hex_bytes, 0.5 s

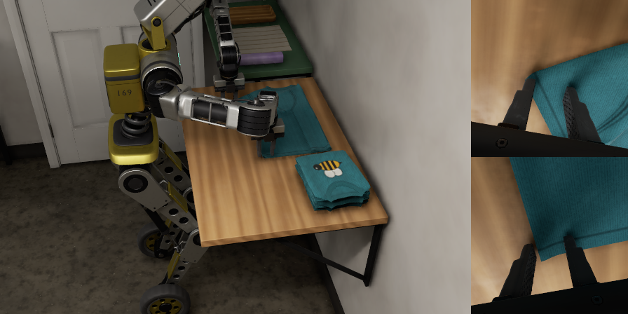R 99 1168 1459, 0 100 0, 99 0 16, 33. L -28 1167 1754, 0 100 0, 99 0 16, 34. Base. Camera 1186, 0 63 78, 100 0 0

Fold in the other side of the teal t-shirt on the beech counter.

8007FA854807804805B8D80C80C8577F87F9804B81800800800
